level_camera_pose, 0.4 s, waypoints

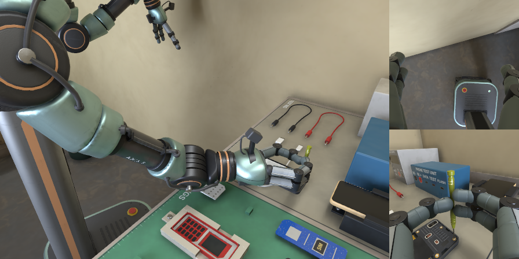R 222 319 407, 100 1 8, 8 -2 -100, 0, tips 0 -10 130, 12 6 131, -12 6 131. L -107 238 1104, 31 93 21, 55 0 -84, 126, tips 0 75 145, 12 -74 147, -12 -74 147. Base. Camera 398, 0 51 86, 100 0 0
R556580352600501508508498400000t500500500i500500500m500500500 L473559526531593521555500416126t500500500i500500500m500500500 B500500500

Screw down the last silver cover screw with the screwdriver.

R555581351596502471471498404000t500517490i500482486m500482484
